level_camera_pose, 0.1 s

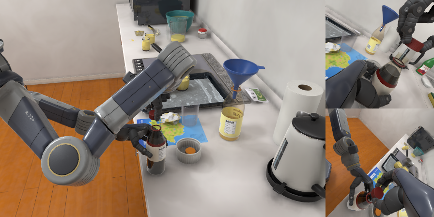R -25 453 661, 0 100 0, -35 0 94, 23, tips 15 29 124, 24 67 125, 6 67 125, -10 43 56, -22 42 51. L -24 590 659, 66 40 -63, -70 3 -72, 52, tips 20 -15 124, 22 -81 125, 5 -82 125, -12 -82 121, -28 -77 109. Camera 678, 0 55 83, 100 1 0
R494613415500600500465500594023t500500500i500500500m500500500r500500500l500500500 L494648415566540437430503428052t500500500i500500500m500500500r500500500l500500500

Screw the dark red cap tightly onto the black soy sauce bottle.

R494617415500600500464500593008t504531486i497482494m499484493l501499501 L493652415565542437431500428037t500454483i498529494m499516497r500506500
